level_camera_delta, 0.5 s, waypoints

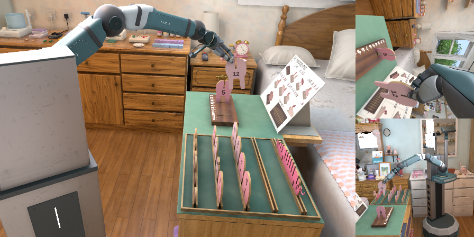R 245 383 1230, 74 66 -11, 20 -5 98, 1, tips 15 40 125, 20 56 125, 4 56 125. Base. Camera 706, 2 49 87, 100 -3 0

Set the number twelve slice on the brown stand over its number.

R500500501500500500499t500516494i500490496m501494497 B413495574
